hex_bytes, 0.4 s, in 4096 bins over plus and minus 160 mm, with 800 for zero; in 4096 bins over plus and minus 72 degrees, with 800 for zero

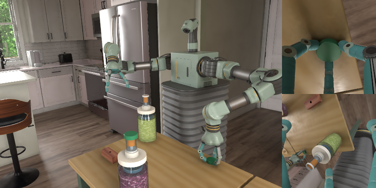R -172 287 1289, 6 89 -45, 32 41 85, 142, tips 0 -80 147, 69 40 147, -69 40 147. L 304 582 940, 0 100 0, 68 0 73, 39, tips 0 27 146, 25 -14 146, -24 -14 146. Base. Camera 597, -1 26 97, 100 5 0

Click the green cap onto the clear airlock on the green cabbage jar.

8008008008008008000008008008008008008008008008008067FE7A4800800800D568007947AC78284B77B87384977A800800800
